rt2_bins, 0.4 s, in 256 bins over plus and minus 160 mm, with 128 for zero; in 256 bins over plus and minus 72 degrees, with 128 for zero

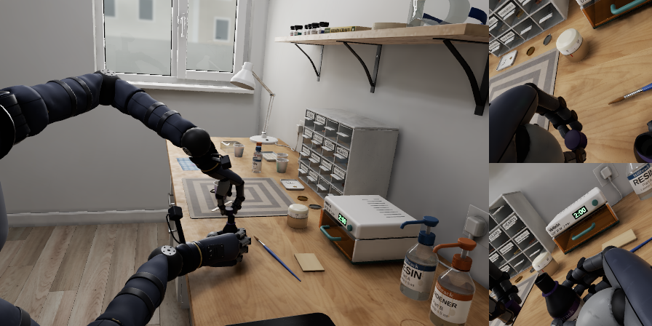R 566 254 52, 37 90 -22, 93 -34 15, 33, tips 15 21 125, 22 69 126, 4 69 125, -12 65 121, -28 64 110. L 577 344 80, 0 0 -100, -90 -44 0, 16, tips 15 -31 124, 24 -62 125, 6 -62 124, -10 -43 56, -22 -41 51. Camera 371 -596 495, 24 93 -28, 97 -23 7

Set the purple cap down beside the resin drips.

0 128 128 128 128 128 128 207 128 129 128 127 128 128 128 128 128 128 128 128 128 128 128 131 145 90 128 128 110 253 129 124 127 127 130 127 128 130 128 128 128 128 128 128 128
